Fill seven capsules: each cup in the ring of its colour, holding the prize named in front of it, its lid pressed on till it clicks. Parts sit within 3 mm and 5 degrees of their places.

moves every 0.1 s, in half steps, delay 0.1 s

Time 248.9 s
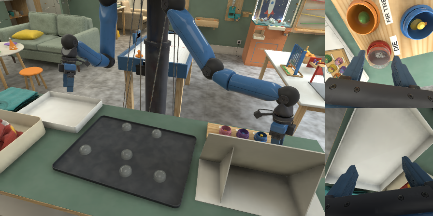C534 R384627477488595471554482418094e417615555 L623642397512599488568500573057e561585462

L423458524500500500503
L404472527
L397486524
L393496520
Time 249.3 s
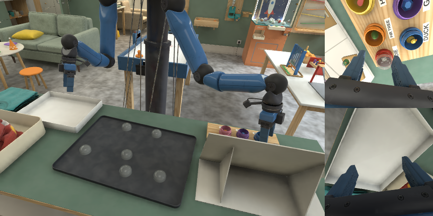C534 R384627477488595471554482418094e417615555 L609633401513598487568500573057e551596467

L391500514
L391502508
L390502504
L390502496
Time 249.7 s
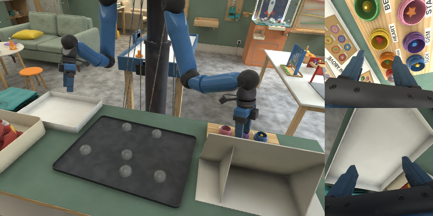C534 R384627477488595471554482418094e417615555 L585632404513598488568500573060e538605474

L390500488
L393500482
L395502478
L395500470
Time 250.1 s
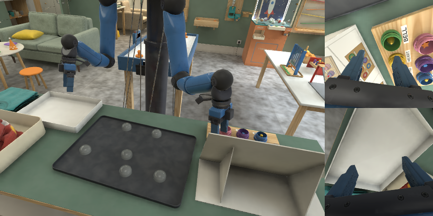C534 R384627477488595471554482418094e417615555 L561632401513598488568500573060e528608476

L398500462
L402500457
L405500451
L407504447
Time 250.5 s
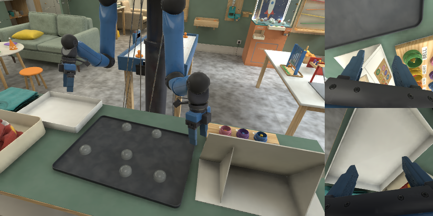C534 R384627477488595471554482418094e417615555 L539633393513598488568500573060e520607472

L409506441
L413510437
L419516435
L426526434
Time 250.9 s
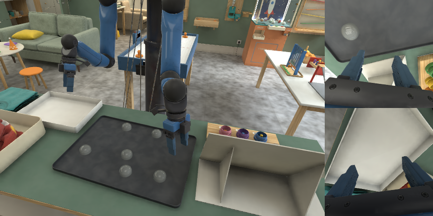C534 R384627477488595471554482418094e417615555 L519634380513598488568500573060e513602463

L435536438
L458540458
L481536479
L494520492
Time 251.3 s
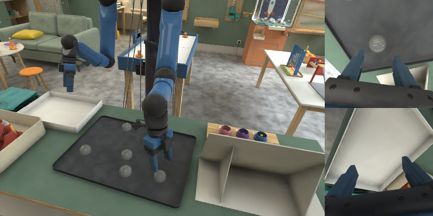C534 R384627477488595471554482418094e417615555 L505642368513599489568499573060e507595453

L500506498
hold
hold
L502512504
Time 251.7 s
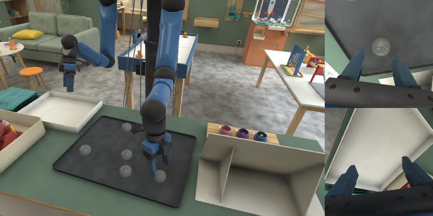C534 R384627477488595471554482418094e417615555 L505644367513598488568500573060e507595453

L504528506
L504540506
L502542502
L500536500
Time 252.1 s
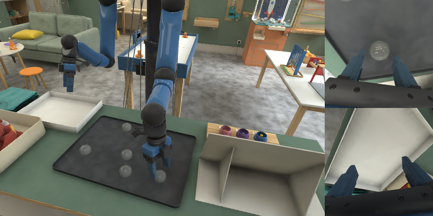C534 R384627477488595471554482418094e417615555 L505650368513599488568500573060e507596454

L500524500
L500510500
hold
hold
